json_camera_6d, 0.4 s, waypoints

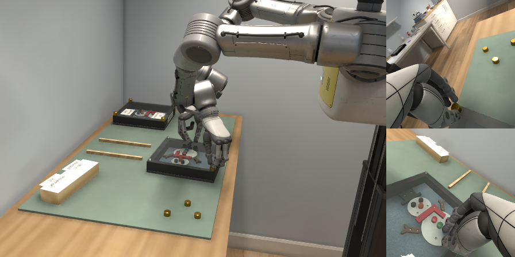R -2 40 1505, 10 98 16, -99 12 -6, 6, tips 17 40 134, 26 61 136, 6 62 136, -11 44 71. L 65 110 1311, -7 94 35, -58 -32 75, 13, tips 16 -36 134, 25 -65 135, 7 -66 135, -11 -47 60. Base. Camera 635, 6 -93 -35
{"right": {"position": [-0.002, 0.040, 1.505], "rotation": [0.078, 0.152, -0.985, -0.991, 0.115, -0.060], "gripper": 0.006, "thumb": [0.017, 0.040, 0.134], "index": [0.026, 0.061, 0.136], "middle": [0.006, 0.062, 0.136], "ring": [-0.011, 0.044, 0.071]}, "left": {"position": [0.065, 0.110, 1.311], "rotation": [-0.814, 0.147, -0.561, -0.576, -0.322, 0.752], "gripper": 0.013, "thumb": [0.016, -0.036, 0.134], "index": [0.025, -0.065, 0.135], "middle": [0.007, -0.066, 0.135], "ring": [-0.011, -0.047, 0.060]}, "base": [0.000, 0.000, 0.000]}

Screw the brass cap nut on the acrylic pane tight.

{"right": {"position": [-0.002, 0.046, 1.508], "rotation": [0.076, 0.149, -0.986, -0.991, 0.121, -0.059], "gripper": 0.015, "thumb": [0.016, 0.040, 0.134], "index": [0.026, 0.061, 0.135], "middle": [0.008, 0.080, 0.142], "ring": [-0.011, 0.043, 0.071]}, "left": {"position": [0.064, 0.108, 1.310], "rotation": [-0.012, 0.349, -0.937, -0.998, -0.064, -0.011], "gripper": 0.024, "thumb": [0.015, -0.031, 0.134], "index": [0.025, -0.071, 0.135], "middle": [0.007, -0.070, 0.135], "ring": [-0.011, -0.046, 0.067]}, "base": [0.000, 0.000, 0.000]}
